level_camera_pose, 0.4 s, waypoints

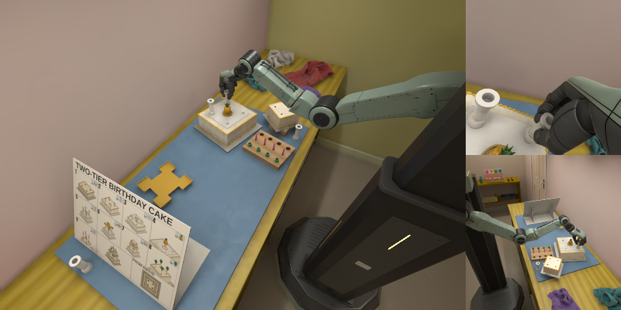R -29 629 938, -6 100 5, -50 -8 86, 8, tips 19 43 148, 31 70 150, 7 70 149, -13 51 67. Base. Camera 790, 0 75 66, 100 1 0
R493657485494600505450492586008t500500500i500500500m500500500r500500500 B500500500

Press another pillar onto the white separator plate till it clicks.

R493660484495600504449494586000t504529488i497486495m500486494r500499500
